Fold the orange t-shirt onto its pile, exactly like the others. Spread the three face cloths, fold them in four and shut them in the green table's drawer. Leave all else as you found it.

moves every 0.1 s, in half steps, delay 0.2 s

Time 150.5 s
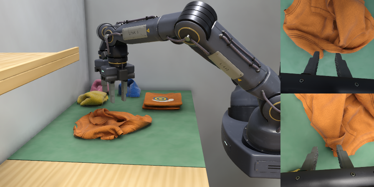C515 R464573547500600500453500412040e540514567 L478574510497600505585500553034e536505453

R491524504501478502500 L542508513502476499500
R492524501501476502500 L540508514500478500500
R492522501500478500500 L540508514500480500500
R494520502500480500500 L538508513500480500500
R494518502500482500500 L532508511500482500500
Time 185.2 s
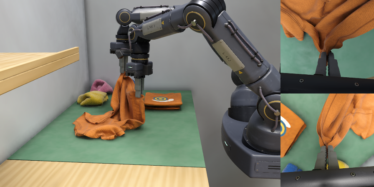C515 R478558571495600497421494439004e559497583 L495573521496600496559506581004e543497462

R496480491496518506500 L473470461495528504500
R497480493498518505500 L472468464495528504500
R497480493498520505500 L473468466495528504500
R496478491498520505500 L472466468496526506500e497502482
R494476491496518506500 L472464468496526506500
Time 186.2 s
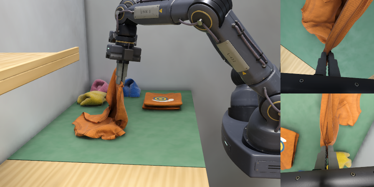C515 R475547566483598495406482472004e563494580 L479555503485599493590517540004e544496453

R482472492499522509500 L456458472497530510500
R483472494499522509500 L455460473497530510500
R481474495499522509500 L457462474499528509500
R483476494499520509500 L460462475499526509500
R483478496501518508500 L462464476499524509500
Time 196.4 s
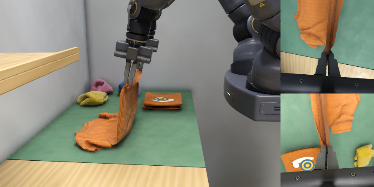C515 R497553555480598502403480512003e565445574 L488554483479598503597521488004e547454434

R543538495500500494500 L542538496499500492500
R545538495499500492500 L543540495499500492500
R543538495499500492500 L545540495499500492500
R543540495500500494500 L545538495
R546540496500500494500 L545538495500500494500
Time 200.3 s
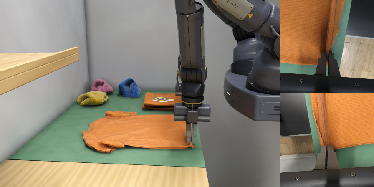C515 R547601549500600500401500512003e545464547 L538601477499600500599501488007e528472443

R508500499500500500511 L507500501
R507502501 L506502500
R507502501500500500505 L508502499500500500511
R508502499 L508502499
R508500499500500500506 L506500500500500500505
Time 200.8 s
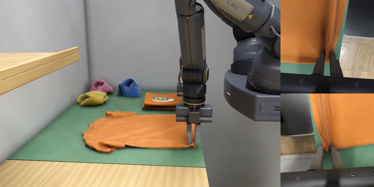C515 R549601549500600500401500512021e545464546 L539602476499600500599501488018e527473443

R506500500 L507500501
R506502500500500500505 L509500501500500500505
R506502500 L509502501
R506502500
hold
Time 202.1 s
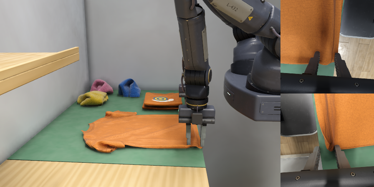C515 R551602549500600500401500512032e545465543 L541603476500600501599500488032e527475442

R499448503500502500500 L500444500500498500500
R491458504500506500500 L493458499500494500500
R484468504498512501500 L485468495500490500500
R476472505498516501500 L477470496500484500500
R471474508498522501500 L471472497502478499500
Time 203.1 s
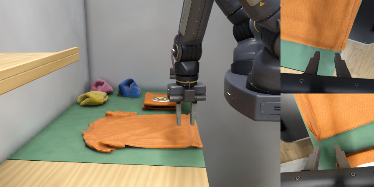C515 R541583552500600498406500535032e558449564 L531583474499600502599500511032e543456438

R449486512496538502500 L445486497501462502500
R449488512499538503497 L447488496500462500497
R449490512499536503497 L448490495503462501497
R451494511498534501497 L450494494503466501500
R453496512498534501497 L453496495503468501500
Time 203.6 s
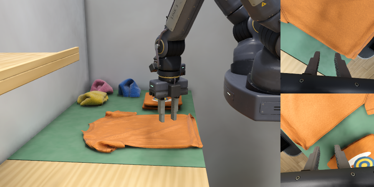C515 R527579555497600497423500564032e558449569 L517579473498600503590501544032e544456435

R455498512499532503500 L453498495501468502500
R453498511499532503500 L452498494501468502500
R451500511499532503500 L450498494501468502500
R449502512499534503500 L448498493501466502500
R445502514500536504500 L446498494502464504500
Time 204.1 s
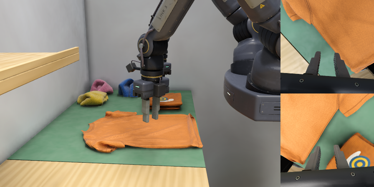C515 R513578558495600497447500585029e555452569 L503579472496600504572500569029e541459435

R445504514500536504500 L446498494502464504500
R447502513499536503500 L445498492502464504500
R450502514499534503500 L448498493501466502500
R449504512499532503500 L448498495501468502500
R453504511501530502500 L453498495500470504500e483520507
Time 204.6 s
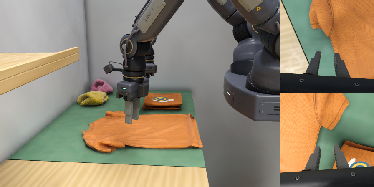C515 R499579561492600498476500597029e549457566 L489579470493600503546500589029e537462438

R457502511501528502500 L457498494500472504500e483518507
R463500509499524503500 L463498493501474502500
R470502510499520503500 L470498495501480502500
R477502507501518502500 L475500497501484502500
R486500503501510502500 L485498500501490502500
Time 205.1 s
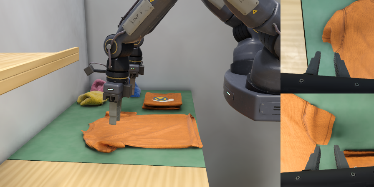C515 R486580564490600500503500600029e544463563 L476578468491600502520500598029e533467440

R494498500501504502500
L502498499
hold
hold
R494510502500500500494 L498512501500500500494
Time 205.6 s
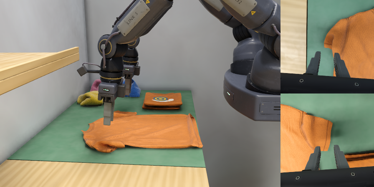C515 R482581565489599501512500599029e542465561 L472579468490599501512500599029e531468441

R487522505499500498484 L494526500499498498484
R481532506 L491538499
R479536506499500498488 L491542499499500498481
R483538507 L493546499
R485538506500500500495 L494546500500500500495
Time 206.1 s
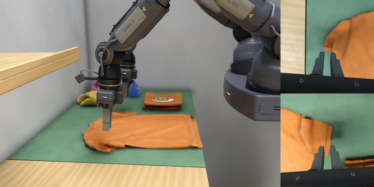C515 R479586566491600501512500599007e539469562 L471585468491600501511500599006e528472442

R489542505 L496546502
R495544504 L498546501
R500542504 L500540500
R500536504 L503534501
R498522501 L503520501
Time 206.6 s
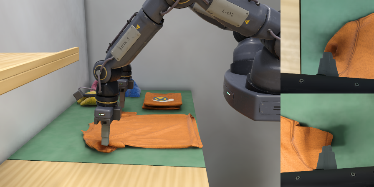C515 R476597567491600501512500599000e534480563 L469598467491600501512500599000e523481444

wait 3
R503498501
hold
R503500501
L500500500
R503502501 L500502500
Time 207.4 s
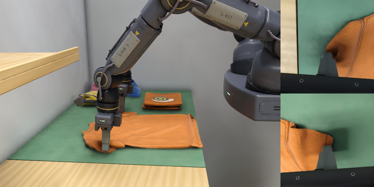C515 R475602567491600501512500599000e532484563 L469601468491600501512500599000e522484444

R502502499 L503502501
R502504499 L503502501
L503502501
R501502502 L502502499
R501504502 L502502499
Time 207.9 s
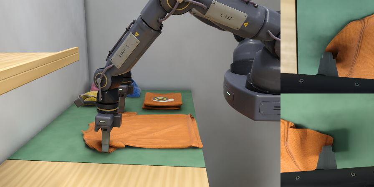C515 R475603567491600501512500599000e532484563 L469602468491600501512500599000e521485444

R502504506 L500502494
R505504511 L497502486
R506502515 L497502482
R507502517 L496502480
R506502515 L496500480
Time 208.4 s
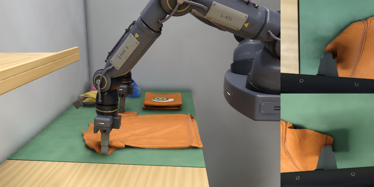C515 R475603568491600501512500599000e532485564 L468603466491600501512500599000e521486444

R506502515 L498500479
R506502515 L498500479
R507502517 L496500480
R507502517 L497500482
R506502515 L499500481
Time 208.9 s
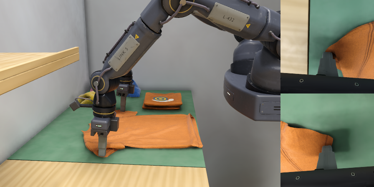C515 R476603572491600501512500599000e532484566 L467603461491600501512500599000e522487440

R504502516 L498500479
R504502516 L497500482
R507502517 L495500483
R506502515 L498502484
L500500489
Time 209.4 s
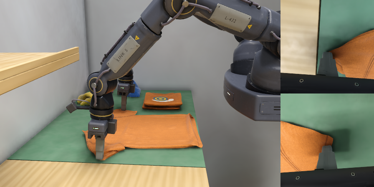C515 R477603575491600501512500599000e533484569 L466603456491600501512500599000e522487438

R502502506 L502500495
hold
R503502503500500500500
R503500503500498500510 L502500499500500500510
R503494503500498500507 L503490501500498500507
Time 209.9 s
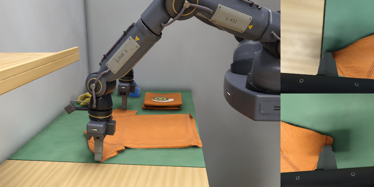C515 R477603577491600501512500599000e533484570 L465603454491600501512500599000e523488436

R503486501500498500509 L503480501498498501509
R503478501500496500500 L502470504498496501500
R502474499500496500508 L503466503500496500511
R502478499500496500500 L503466503
R502482499500498500511 L507466506500498500511
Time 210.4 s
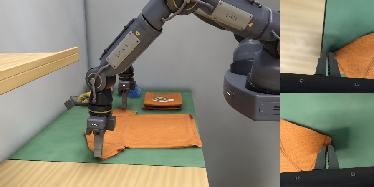C515 R478600577491600500509500600004e534482571 L465598454491600500509501600004e524485437

R502484499 L515466516499500498500
R504484498500500500503 L526466522499500498514
R504486498 L535466529501500497500
R504486498500500500503 L545464536501500497503
R503488497 L555464545500500496500
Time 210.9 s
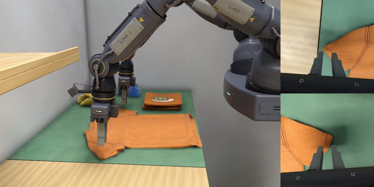C515 R478595576491600500508500600018e535478571 L469590458492600500508501600018e527478438

R505488496500500500503 L563466548498500494503
R505488496 L567468553498500494500
R505488496 L571468558500500496500
R505490496 L572470561500500496500
R505490496500500500504 L575472562500500496504e521468526
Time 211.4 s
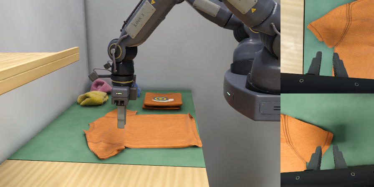C515 R478592575491600500508500600024e536476570 L484581470496600500509501600024e532466443

R505492496 L572476561500500496500e519472527
R505492496 L570480562500500496500e516476530
R504494494 L567484564
R505496496 L563488559499500498500
R505496496 L558494558
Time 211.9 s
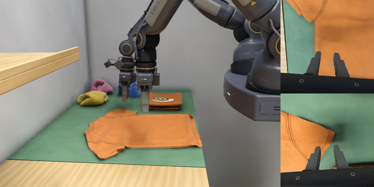C515 R479590574492600500508500600028e537474569 L503575487499600500508500600028e539456451

R505494496500500500503 L554500560499500498503
R502496495 L553506563
R502496495500500500504 L553508567502500499504
R504496494 L555512571
L556516574
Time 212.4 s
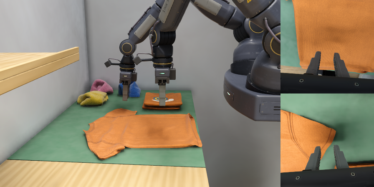C515 R480590573492600500508500600032e538473568 L518575503500600499508501600028e541452463

R503496497 L557518576
R503496497 L554520575
R504496494 L554520575e507518571
R504498494 L551520572e507520566
L546520566
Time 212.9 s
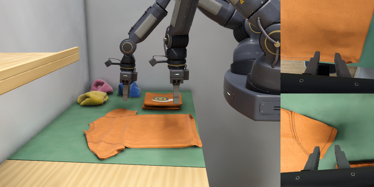C515 R480589572492600500508500600032e538472568 L532580523500600499508501600032e543454482

R502498495 L543520563
L540518555
R503496497 L535514549
R503496497 L528510538
L520508529
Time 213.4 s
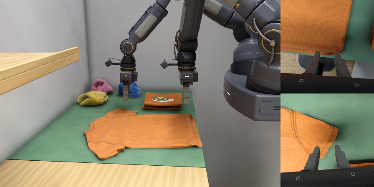C515 R480589571492600500508500600032e538472567 L543585540500600499508501600032e547459499

R503498497 L512504514
hold
hold
hold
hold
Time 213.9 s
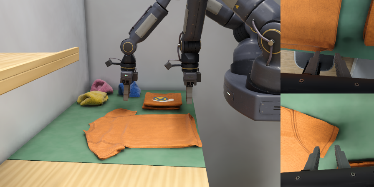C515 R481589571492600500508500600032e538472567 L547586545500600500508500600032e549461505

hold
R501498497
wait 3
R500510496501498502500 L493516505
R497524493501498502497 L483532511500498500496
R497536493 L481546512
R497542493 L487548510501498502500
R498544496 L493550505
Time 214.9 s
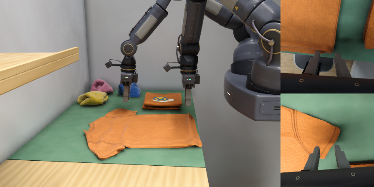C515 R480591570491600500507500600032e537474566 L545590546500600500508500600032e548464507

R502542499501498502500 L499544503
R502526499 L502528499500500500500
R501508497
hold
hold
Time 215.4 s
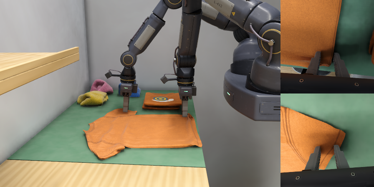C515 R480602569491600500506500600029e533481566 L543601548500600500507500600028e546473513

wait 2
L502500499
R502502499 L502502499
R502504499 L501504497
R500506500 L501504497
R499504498 L502504499
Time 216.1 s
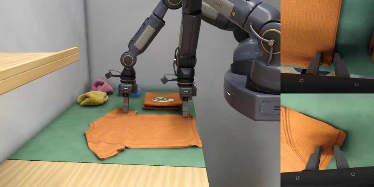C515 R480602569491600501506500600029e533482566 L543602548500600500507500600028e546473513

R501506497 L500504500
R501506497502500499496 L499506498500500500495
R503506497 L500506496
R502506495500500500490 L502506495500500500490
R501506493 L501506493
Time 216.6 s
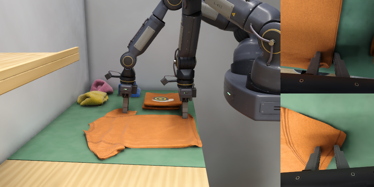C515 R479603569491600501506500600029e533482566 L543603548500600500507500600028e546474514

R501504493500500500490 L500504494502500499490
R504504494500500500496 L500504496
R503506492500500500490 L502504495500500500497
R503506492500500500495 L501504493
R504504494500500500497 L501504493501500502497
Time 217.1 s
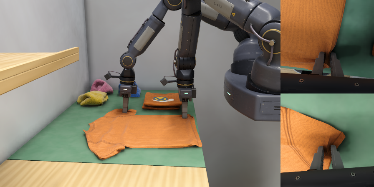C515 R479603568491600501506499600016e533482565 L542603547500600500507500600013e545474513

R503504492 L501502493
R503506492499502498495 L501504493500500500500
R503506492
R502506495500500500500 L501504491
hold
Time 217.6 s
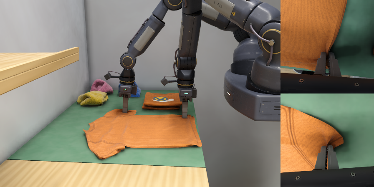C515 R479603567491600501507499600003e533483564 L542603546500600500507500600006e546473513

R503504497
hold
hold
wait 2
Le480512487
Le469516478
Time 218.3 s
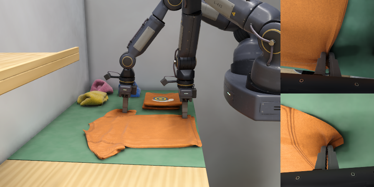C515 R479603567491600501507499600003e533483564 L542603546500600500507500600006e545473513

Le466518475
R503500497 L502502495e472514479
R503486492 L502496495e482506483
R504468488 L501488493
R502454484498500501500 L501480493
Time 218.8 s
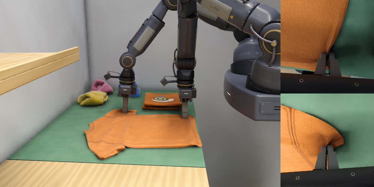C515 R479602567491600501507499600003e533482563 L542603546500600500507500600006e540476508

R501448482 L502478495
R503454480499500498500 L502480495
R501460476 L501482491
R500464472 L502484488
R500468468 L501484487
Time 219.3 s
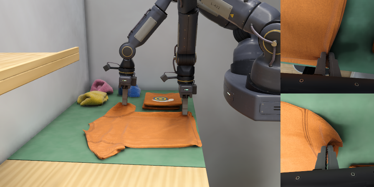C515 R479591562491600500507500600003e536475562 L542598544500600500507500600006e539472505

R499470461 L500486485
R499470455 L501488480
R500474452 L500488478
R499478451 L500490478
R499484451 L501492480
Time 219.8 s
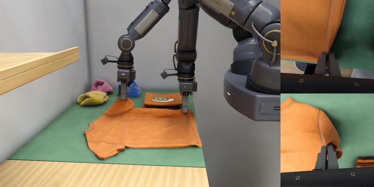C515 R478583552491600500507500600003e539470556 L542594540500600500507500600006e540469501

R500488452 L501494480
R498492453 L501496480
R498498453 L499498481
R500506452 L499502481
R499512451 L499504481
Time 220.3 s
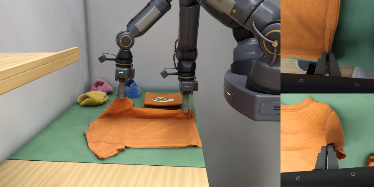C515 R478580540492600500507500600003e541469549 L542593535500600500507500600006e540466498

R498514451 L501504480
R500518452 L501506482
R500520457 L501508482
R501524461 L500508485
R499528461 L500508485
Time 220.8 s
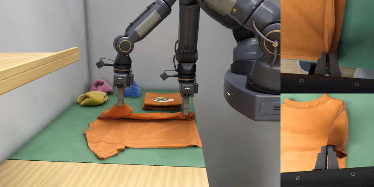C515 R477584527492600500507500600003e540473541 L541594530500600500507500600006e539465497

R501532465 L500510485
R501540470 L501514487
R501544471 L502514488
R502538478 L501512491
R501528482 L502508495
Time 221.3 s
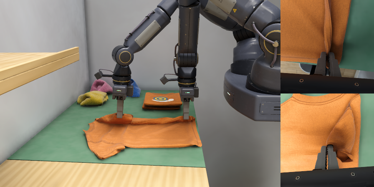C515 R477593518492600500507500600003e538481535 L541598527500600500507500600006e539466497

R501514491 L503504497
hold
hold
hold
hold
R503498501
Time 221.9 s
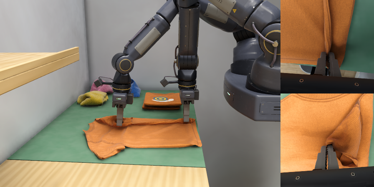C515 R477598515492600500507500600003e537487532 L541599525500600500507500600006e539467498

R503498503
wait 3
R501500497500500500505
R500500496500500500509 L501500497500500500506
R501500493 L502500495e488506486
R501502491501500502516 L502500495502500499512
